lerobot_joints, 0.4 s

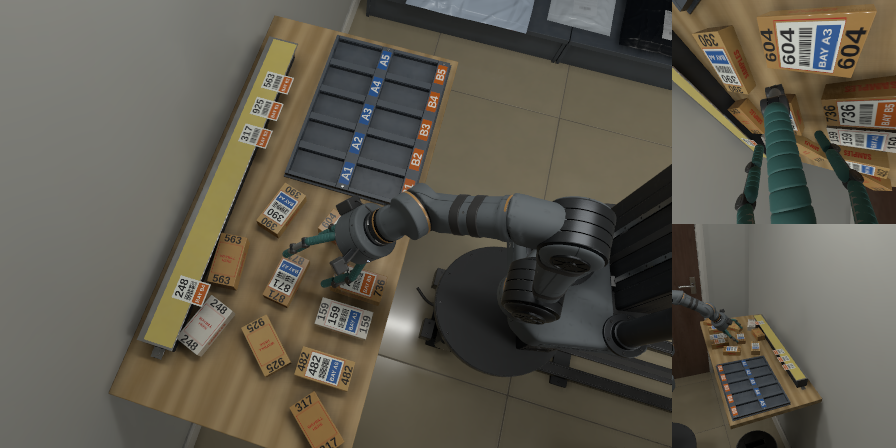R joints -50 64 2 120 25 30 33, 594 87 20, 60 9 -79, -78 -13 -61, 104. Torso joints 606. Camera 516 374 1028, 3 -34 -94, -99 -10 0
{"j1.pos": -50.1, "j2.pos": 63.7, "j3.pos": 2.4, "j4.pos": 120.2, "j5.pos": 25.5, "j6.pos": 29.6, "j7.pos": 33.4, "grip.pos": 82, "t1.pos": 606.5}

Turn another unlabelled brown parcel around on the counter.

{"j1.pos": -42.8, "j2.pos": 57.4, "j3.pos": 4.9, "j4.pos": 120.0, "j5.pos": 42.5, "j6.pos": 38.6, "j7.pos": -0.8, "grip.pos": 82, "t1.pos": 606.4}
